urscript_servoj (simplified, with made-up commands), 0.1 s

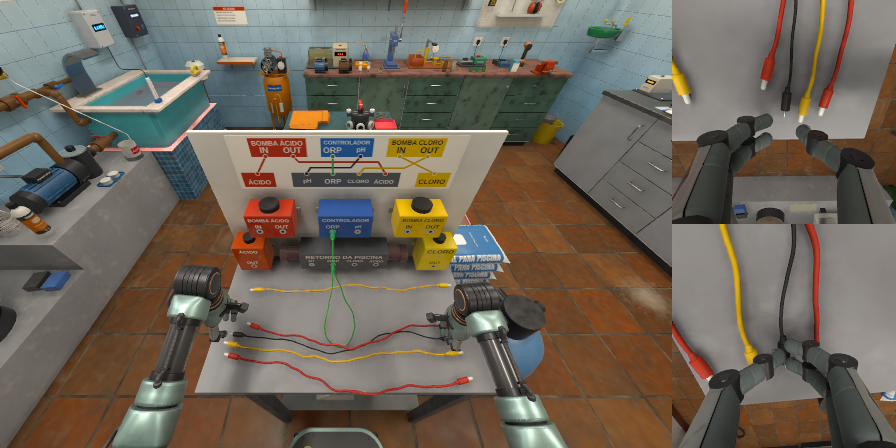R joints -5 16 105 12 -99 7, 389 -327 25, 0 -7 -100, 100 -7 0, 0, tips 0 -7 144, 12 9 146, -12 9 146. L joints -1 14 109 10 -108 0, 404 312 71, 0 7 -100, -100 7 1, 25, tips 0 22 146, 12 -20 147, -12 -20 146. Torso joints 859. Base. Head 0 46. Camera 133 0 762, 70 0 -72, 0 -100 0
right: servoj([-0.0893, 0.2774, 1.8256, 0.2127, -1.7317, 0.1302])
right: rq_move(255)
right: set_thumb([0.000, -0.007, 0.144])
right: set_index([0.012, 0.009, 0.146])
right: set_middle([-0.012, 0.009, 0.146])
left: servoj([-0.0190, 0.2366, 1.9107, 0.1743, -1.8870, -0.0062])
left: rq_move(205)
left: set_thumb([0.000, 0.022, 0.146])
left: set_index([0.012, -0.020, 0.147])
left: set_middle([-0.012, -0.020, 0.146])
set_torso([0.859])
set_base([0.000, 0.000, 0.0000])
set_head([0.0015, 0.7990])

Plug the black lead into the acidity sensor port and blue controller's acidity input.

right: servoj([-0.0924, 0.2764, 1.8250, 0.2122, -1.7315, 0.1297])
right: set_thumb([0.000, -0.005, 0.143])
right: set_index([0.012, 0.006, 0.145])
right: set_middle([-0.012, 0.007, 0.145])
left: servoj([-0.0182, 0.2363, 1.9097, 0.1736, -1.8872, -0.0066])
set_base([0.000, 0.000, -0.0001])
